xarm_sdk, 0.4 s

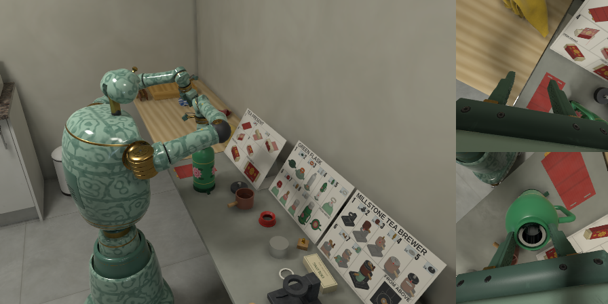R 477 -17 1014, 0 0 -100, 60 80 0, 57. L 612 272 1073, 37 2 -93, 6 -100 0, 58. Base. Camera -369 -1338 1908, 52 68 -51, 80 -60 1
right.set_servo_cartesian([477.1, -17.3, 1014.3, 180.0, 0.1, 143.3])
right.set_gripper_position(440)
left.set_servo_cartesian([612.4, 272.3, 1072.6, -179.9, -21.5, 3.3])
left.set_gripper_position(448)
base.move(0.0, 0.0, 0.0)

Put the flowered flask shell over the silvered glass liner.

right.set_servo_cartesian([477.4, -17.4, 1010.7, 179.9, 0.1, 139.3])
right.set_gripper_position(363)
left.set_servo_cartesian([612.4, 272.5, 1072.6, -179.9, -21.5, 3.3])
base.move(0.1, 0.2, 0.0)
